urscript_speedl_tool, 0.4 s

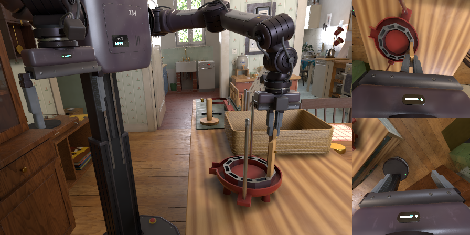R -209 110 407, 0 100 0, -65 0 -76, 110. L 275 259 605, -1 100 0, 100 1 -6, 9. Base. Camera 447, -2 31 95, 100 6 0

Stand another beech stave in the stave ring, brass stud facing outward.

speedl(in_tool([0.000, 0.000, 0.000, 0.00, 0.00, 0.00]), a=5) # right
rq_move(0) # right
speedl(in_tool([0.000, 0.001, 0.021, 0.00, 0.00, 0.00]), a=5) # left
rq_move(255) # left
set_base([0.000, 0.000, 0.000])
